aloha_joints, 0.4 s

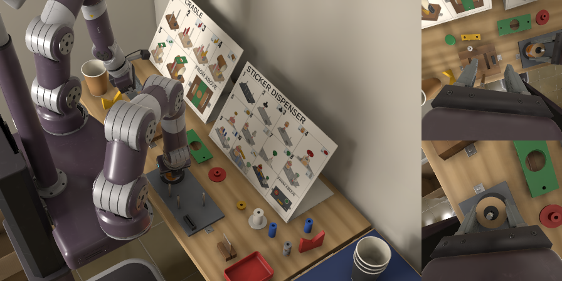R joints -36 31 66 79 135 23 6, 316 75 38, 10 42 -90, 97 -24 0, 55. L joints 31 10 33 132 113 18 12, 319 272 197, 32 -14 -94, -41 -91 -1, 60. Torso joints 802. Base. Camera -166 -949 1504, 34 55 -76, 85 -53 -1
[0.540, 0.169, 0.583, 2.303, 1.977, 0.311, 0.208, 0.64, -0.631, 0.538, 1.154, 1.385, 2.350, 0.400, 0.105, 0.59, 0.802, 0.000, 0.000, 0.000]

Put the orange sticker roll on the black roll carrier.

[0.540, 0.169, 0.582, 2.304, 1.976, 0.310, 0.209, 0.64, -0.631, 0.540, 1.154, 1.383, 2.352, 0.399, 0.104, 0.75, 0.802, 0.000, 0.000, 0.000]
